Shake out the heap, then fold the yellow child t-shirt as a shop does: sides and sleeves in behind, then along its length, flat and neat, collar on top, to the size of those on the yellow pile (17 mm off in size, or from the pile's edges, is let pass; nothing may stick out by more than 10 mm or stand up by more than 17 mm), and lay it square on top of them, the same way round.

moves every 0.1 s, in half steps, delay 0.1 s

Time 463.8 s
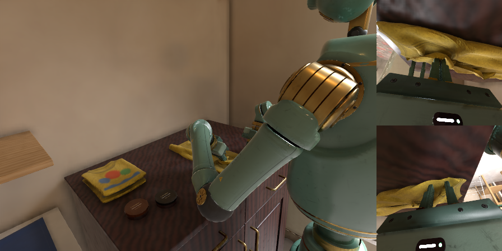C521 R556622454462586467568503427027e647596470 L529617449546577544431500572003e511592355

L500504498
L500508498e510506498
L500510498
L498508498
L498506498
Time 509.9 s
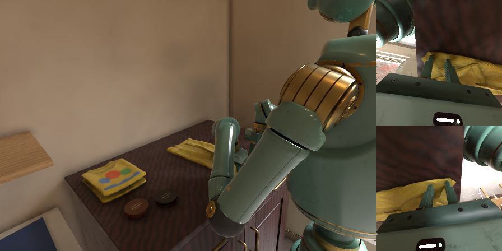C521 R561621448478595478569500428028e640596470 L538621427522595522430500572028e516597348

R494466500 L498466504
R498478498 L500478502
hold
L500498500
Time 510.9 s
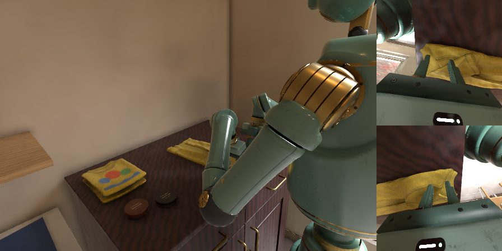C521 R556615450477595478569500428045e635593474 L536615431523595522431500572058e512594353

R431492528498500502500e444490495 L467492563504500498500
R433492526498500504500e444488495 L469490561504500498500
R439492523498500504500e450490493 L471492557
R458504517 L481504538
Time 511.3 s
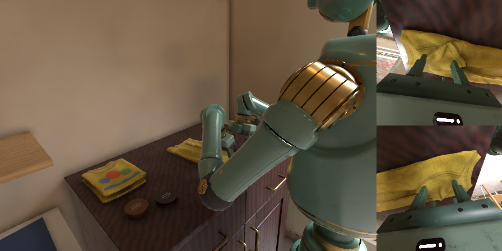C521 R542613455476594476569499428060e623591473 L530614444525594523431500572060e512592363

R480518508 L492518518502500500500
R496528502 L500526504
R498528500 L500528502
R496528500 L498528504
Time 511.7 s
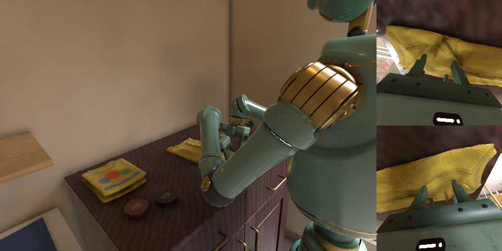C521 R538618457476594476569499428060e619591471 L528618448525594524431500572060e514592367

R496526500 L498526504
R498516500 L500516502
hold
hold
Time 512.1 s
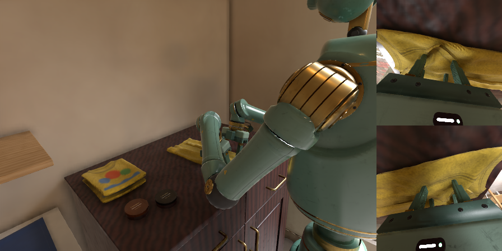C521 R537622457475594476569500428060e619593469 L527622449525594524431500572060e517594366

hold
R500482504500500500528 L498484500500500500528
R502466506502500498500 L496466500
R500456508e486482518 L492456500498500502500
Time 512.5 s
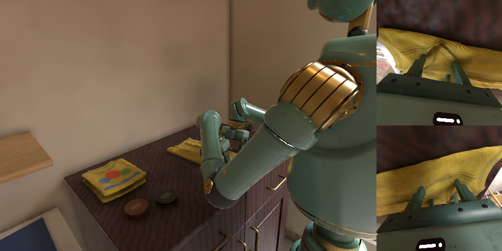C521 R537619458475594476569500428087e619593469 L527620449525594524431500572080e516593367

R500456510502500498500e484480520 L490456500496500504500
R499448532510500496500e481466534 L470448505494498510500
R499444558518502492500e475450549 L446442509494498516500
R496438574520502490500 L434438512492498520500
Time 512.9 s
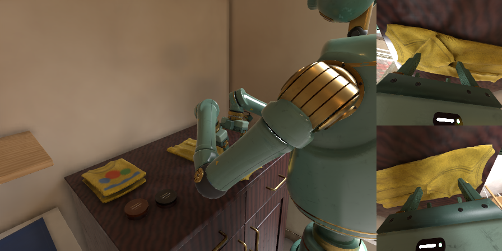C521 R537610463478596481569502428088e616588474 L522610449519596522430498572088e510588370

R498442570520502492500 L436442511492498520500e459444533
R499462544514502496500 L460460507494498514500e477462523
R500486514 L486484502
hold
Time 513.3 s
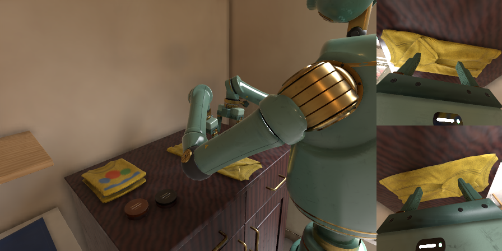C521 R536600474482598493568507427088e612577484 L512600451508598517430493571088e502577376

hold
R473498527496514500489 L475498529502486498489
R443498553494528502500 L447498557504472494500
R428498566492534504500 L434498570504466492500
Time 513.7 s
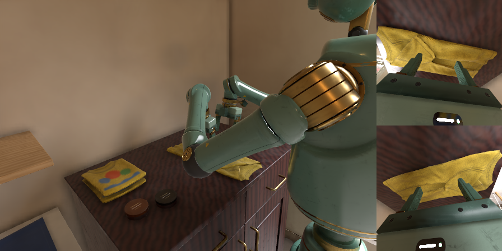C521 R534600476482598493565506425088e610576484 L510600453507598518427493568081e502576377

R428498566492534504500e446476479 L434498570504464492500
R429494564494536506500 L436494570506464494500
R431494564494536506500 L434494570506464494500
R430496566494536506500 L432496570506464494500
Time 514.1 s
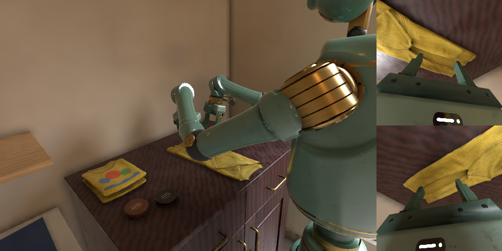C521 R517600491478597492542502409077e598570480 L495600469509597522411498545077e505570388

R431496562494534506500 L436496568506466494500
R455496539498522504500 L459496543504478498500
hold
hold
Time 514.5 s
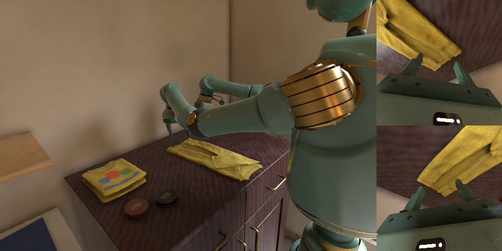C521 R506599501474596492525498403077e587557478 L484599480509596526404501528077e507558399

hold
R488510514500512510460 L486510510510490500460
R479522527498522520460 L472522519520478498460
R475528533499526524462 L466526521524474497465
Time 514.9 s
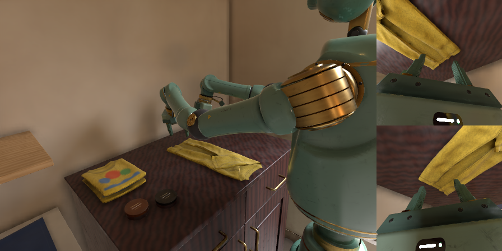C521 R505600502471596494521500402070e587557478 L483600481507596529403500525066e507558399

R475526533499526524500 L469524523526474497500
R475524533499526524500 L467524523526474497500
R475526533499528526500 L466526521524472497500
R475524535499528526500 L467524523524472497500
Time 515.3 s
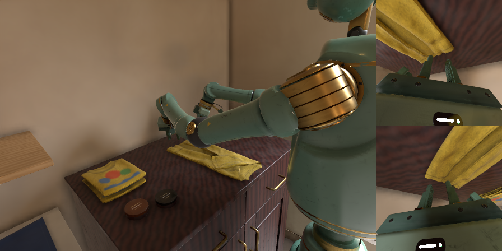C521 R499606510453588500501500400032e590561478 L475606486502588547400500504031e506563395

R477526535499528524500 L467526523524472497500
R475524535499526524500 L466524521524474497500
R475526533499526524500 L468524519524474497500
R483526524498520518500 L476528515518480500500
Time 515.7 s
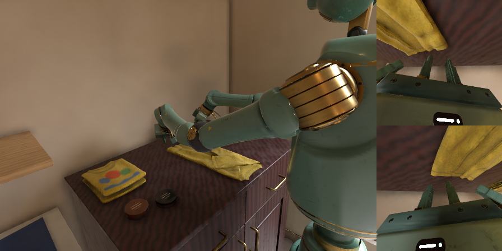C521 R494611517440579509482497402032e591564477 L468611491493579561401503485031e507566394

R490530514500514512500 L486530508512486500500
R494530512500512508500 L492530506510488500500
R496530508500510506500 L492530502508490500500
R496516504500506504500 L496518502504494500500
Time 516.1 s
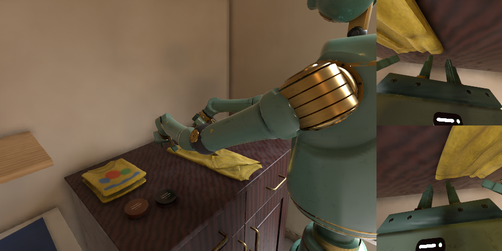C521 R492618521435574515472494404032e589563475 L465618493487574566403505475031e508568394

R500506502 L498506500
hold
hold
R500506500 L500504500
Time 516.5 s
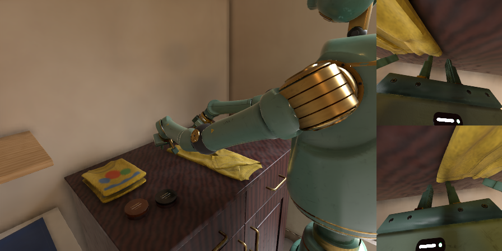C521 R492619521434573516470494405032e588562474 L464619493486573567404506474031e509568394

R498512500 L500512498
R498514498 L502514500
R502512496e480474490 L502514498
R504508496e488484494 L502508500
